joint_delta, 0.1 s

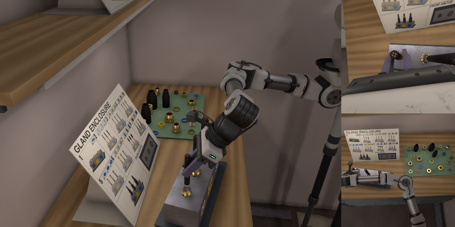R joints -14 102 -84 83 -114 95 85, 680 502 175, 56 10 -82, 17 -98 0, 24. Torso joints 627. Base. Camera 563 1127 708, 22 -84 -49, -97 -24 -1

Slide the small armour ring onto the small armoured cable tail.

R505476479517481482520476
